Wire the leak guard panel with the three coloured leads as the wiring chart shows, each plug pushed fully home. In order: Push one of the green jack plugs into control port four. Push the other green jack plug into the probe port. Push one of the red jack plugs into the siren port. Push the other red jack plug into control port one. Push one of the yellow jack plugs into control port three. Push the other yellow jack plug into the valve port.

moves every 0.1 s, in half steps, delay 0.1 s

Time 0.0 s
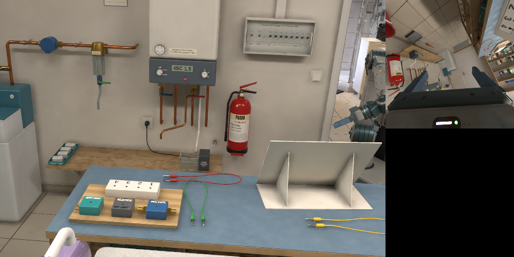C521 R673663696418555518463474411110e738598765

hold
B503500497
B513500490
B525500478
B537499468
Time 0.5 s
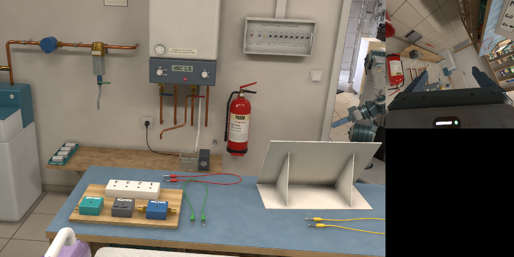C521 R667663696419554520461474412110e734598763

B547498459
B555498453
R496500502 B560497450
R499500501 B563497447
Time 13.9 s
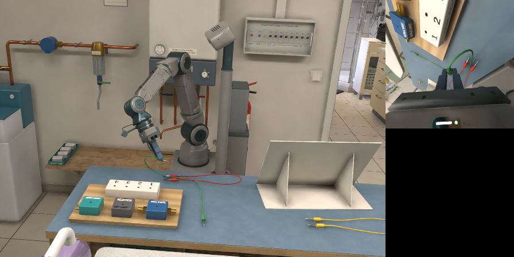C521 R472678625547583470456552574013e488599714

R424486496451450531500
R425488484454452537500
R427492472456454541500
R428494459457456545500
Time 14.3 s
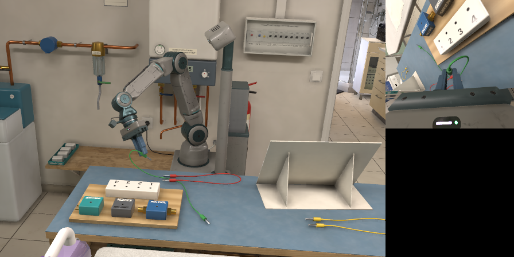C521 R456675623541580457423556530013e481601715

R429494447459458546500
R435498432462458549500
R440502418463460550500
R455504413467464546500
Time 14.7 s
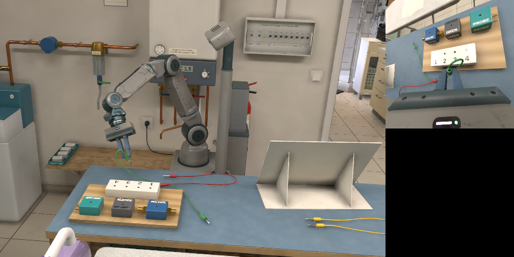C521 R441674610529577444405527488013e471605711

R471508423474474536500
R486512442482484525500
R495512468490492513500
R501510487496496504500
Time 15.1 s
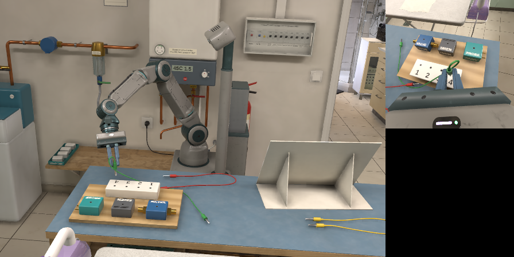C521 R435677595522573436405501468012e465610706

hold
hold
hold
hold
R500500500
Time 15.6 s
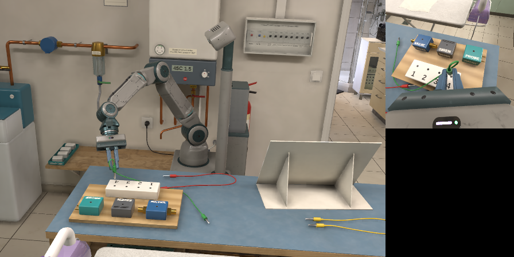C521 R435678594522573435405500467012e464610706

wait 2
R499508499
R499518499
R500526497
R500530497
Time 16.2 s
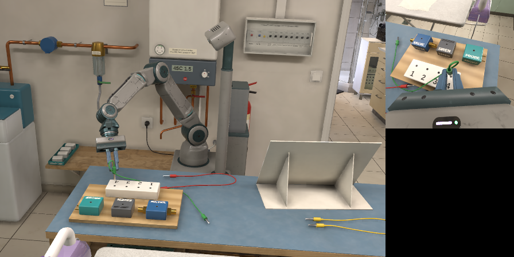C521 R435680594522573435405500467012e463611706

R499526499
R499518501
R499514501
R500516500
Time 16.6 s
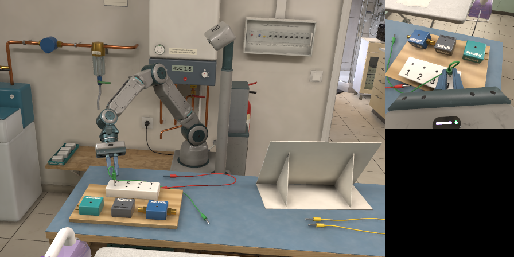C521 R435685594522573435405500467012e461613705

R500520500
R500524500
R500530500
R500534500501500501500
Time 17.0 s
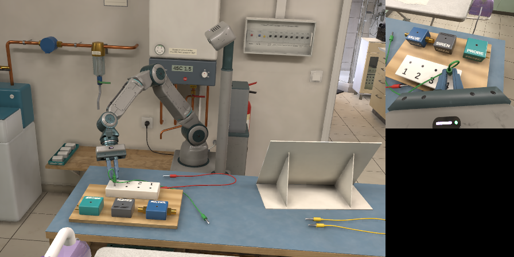C521 R435689594522572435405500468013e459614705

R500534500
R500536500
R499526499
R499518499
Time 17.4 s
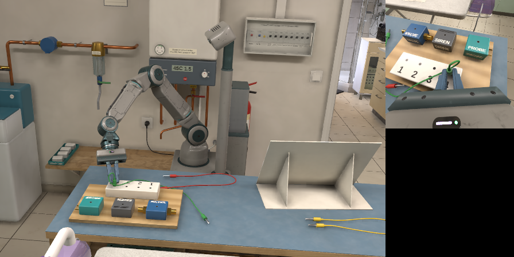C521 R435693594522572434405499468013e457615705

R499508499
R500500500
R500496500
hold
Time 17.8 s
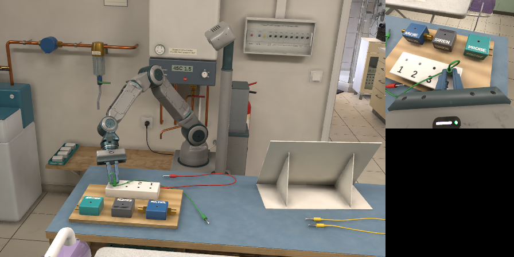C521 R435693594522573435405500467013e458615705

hold
R500496500500500500515
hold
R500498500
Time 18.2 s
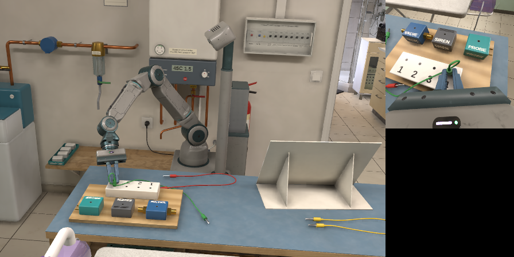C521 R435692594522573435405500467028e458614704

hold
R499494504
R496480516
R495456526e525478518
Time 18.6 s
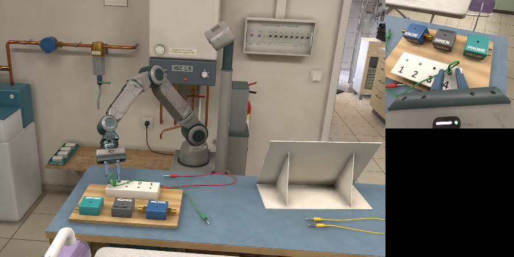C521 R434690595522573435405500467028e459613706

R495430531e537470524
R502408527504510490500
R516396512511526471500
R534404488516538457500
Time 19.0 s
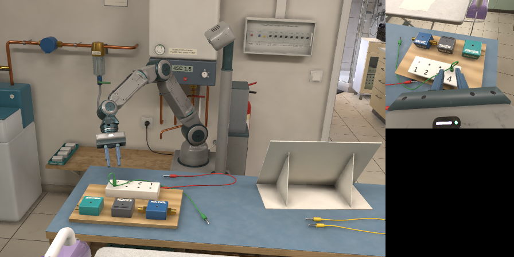C521 R435671600523573436403510477028e468607709

R549426463518546449500
R559452446521550446500
R566476436523550444500
R572496433521550443500
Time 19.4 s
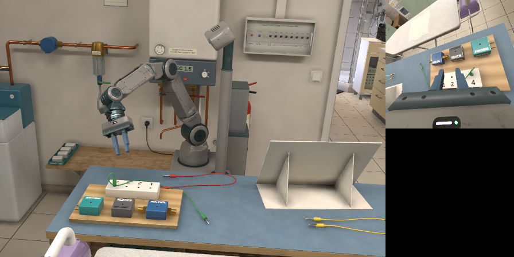C521 R448660590530573438414548515028e473607703

R573512434521552443500
R576524437523552444500
R576534440524552446500
R578544447524552446500
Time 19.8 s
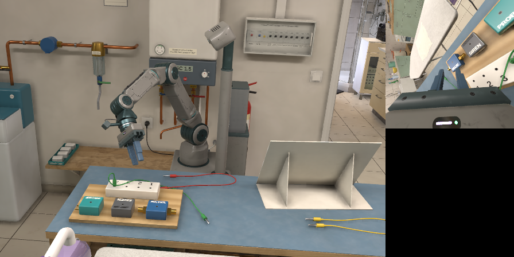C521 R465665576536570438453571553028e476609693

R577550457523552444500
R577554468524552446500
R576558478524552446500
R577560488526554447500
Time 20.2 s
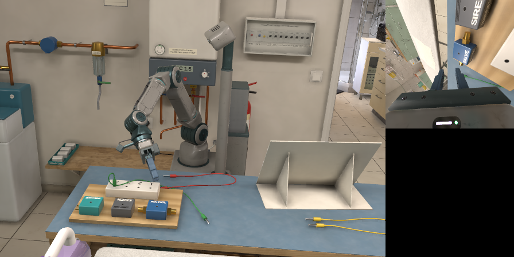C521 R482677568539566436509566575028e480611687

R575562502526554447500
R575558516524554448500
R576552528526556450500
R580540535524556451500
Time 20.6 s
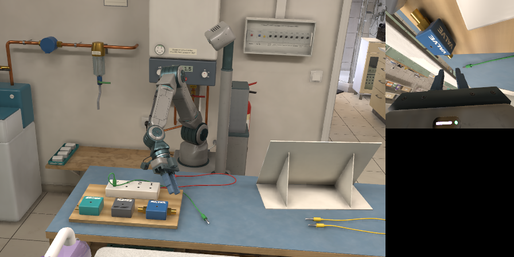C521 R498689571538564433561537570028e485609687

R582528536523556453500
R570520528520552458500
R558514511516542468500
R541512498509526481500
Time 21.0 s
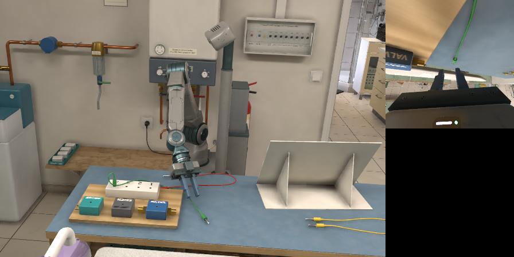C521 R514694577531564430590504543028e491606690

R521514492504510493500
R507512493
hold
hold
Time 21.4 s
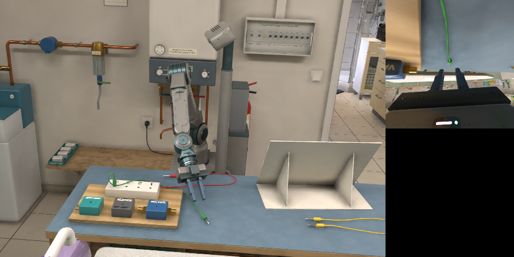C521 R517697575530564430592500539028e490607688

hold
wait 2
R508508480
R517516461499498499500
R521526454499496499500
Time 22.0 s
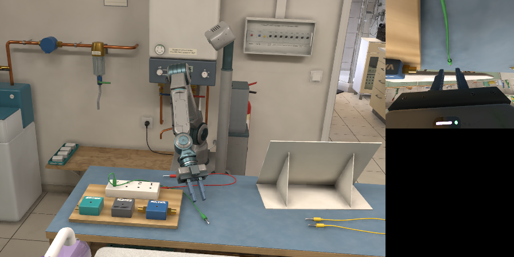C521 R518698573530564430592500540028e490609684

R516530463
R511530474500498500500
R507528484
R503520494e481518485
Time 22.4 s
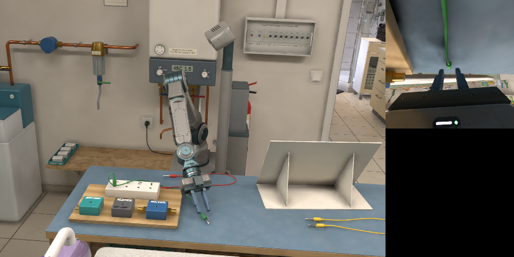C521 R521704565532564430591500541028e486616676

R499514499e483512492
Re490506496
hold
hold
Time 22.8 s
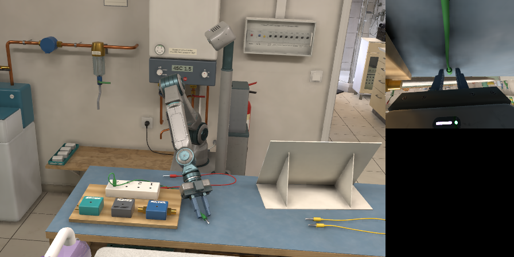C521 R521707565532564430591500541028e483617675

hold
hold
R500500500500500500472
hold
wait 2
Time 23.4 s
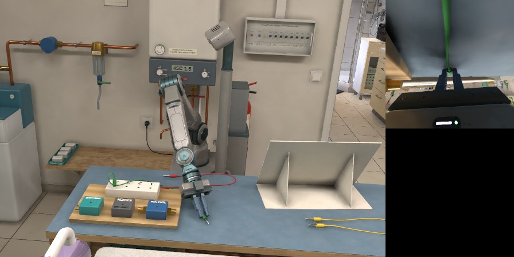C521 R521707565532564430591500541013e483617675

R500492500
R499476501
R497452509
R491430516
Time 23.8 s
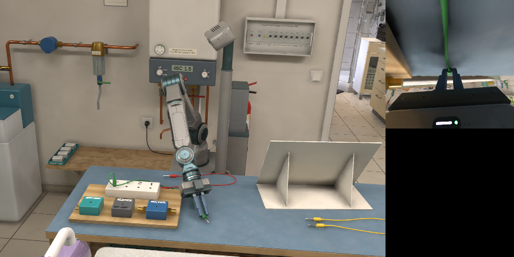C521 R521704565532564430591500542013e490613678

R479418525504496507500
R470414535512488517500
R462416546519482524500
R449424554523480531500
